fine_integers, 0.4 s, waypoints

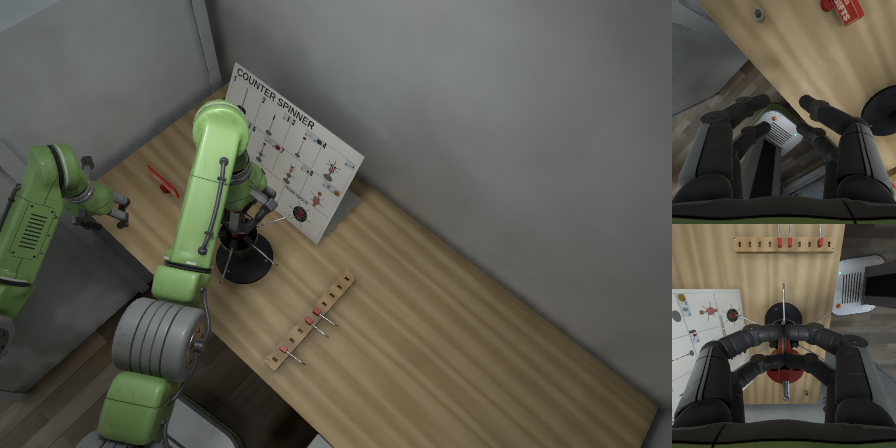R 619 -6 1141, -3 -12 -99, -99 11 2, 0, tips 19 -7 130, 18 7 130, -18 7 130, -18 -7 131. L 485 314 986, 7 6 -100, 64 -77 0, 31, tips 18 24 147, 18 -23 147, -18 -24 147, -18 24 147. Base. Camera 354 -302 1938, 40 17 -90, 54 -84 8
61889,-591,114103,20255,-22619,1069,0,1891,-720,12981,1842,739,13017,-1842,715,13043,-1842,-721,13071,48526,31386,98591,-29239,-10575,-1262,3147,1843,2401,14651,1842,-2346,14681,-1842,-2386,14653,-1842,2386,14662,0,0,0

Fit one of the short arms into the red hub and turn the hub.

61898,-197,113499,20256,-22626,1073,0,1792,376,12192,1842,-1158,11518,-1842,-783,12042,-1842,779,12068,48529,31393,98579,-29233,-10571,-1275,3153,1843,2334,14632,1842,-2345,14626,-1842,-2316,14639,-1842,2382,14633,-16,-4,-2
